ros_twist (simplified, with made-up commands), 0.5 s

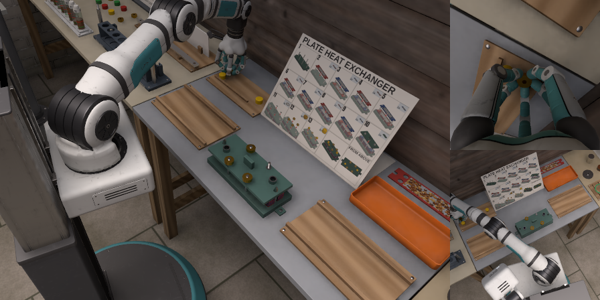R 629 447 26, -9 3 -100, 96 -25 -10, 22, tips 0 -19 146, 17 -5 147, 11 15 146, -11 15 147, -20 -6 146. Base. Camera 50 -701 886, 31 63 -71, 90 -43 2

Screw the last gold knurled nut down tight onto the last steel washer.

twist: {linear: {x: 0.000, y: 0.000, z: 0.026}, angular: {x: 0.00, y: 0.00, z: 0.00}}
gripper: {position: 0.006}
thumb: {thumb_x: 0.000, thumb_y: 0.002, thumb_z: -0.002}
index: {index_x: -0.002, index_y: 0.000, index_z: -0.002}
middle: {middle_x: -0.002, middle_y: -0.002, middle_z: 0.001}
ring: {ring_x: 0.001, ring_y: -0.003, ring_z: -0.001}
little: {little_x: 0.002, little_y: 0.000, little_z: -0.001}
cmd_vel: {linear: {x: 0.000, y: 0.000}, angular: {z: 0.000}}
